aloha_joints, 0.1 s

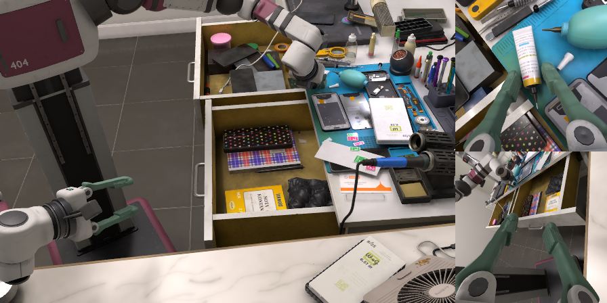R joints 42 5 54 -102 97 -22, 468 33 301, -25 91 -34, 48 -19 -86, 40. L joints -10 70 67 -146 84 109, 183 675 155, -38 55 -74, 81 58 1, 33. Torso joints 713. Camera 1134 -56 963, -68 31 -67, 48 88 -7
[-0.173, 1.219, 1.169, -2.556, 1.464, 1.898, 0.33, 0.741, 0.085, 0.944, -1.772, 1.701, -0.385, 0.40, 0.713]

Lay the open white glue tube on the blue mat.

[-0.173, 1.219, 1.170, -2.556, 1.464, 1.899, 0.36, 0.741, 0.085, 0.945, -1.772, 1.701, -0.385, 0.40, 0.714]
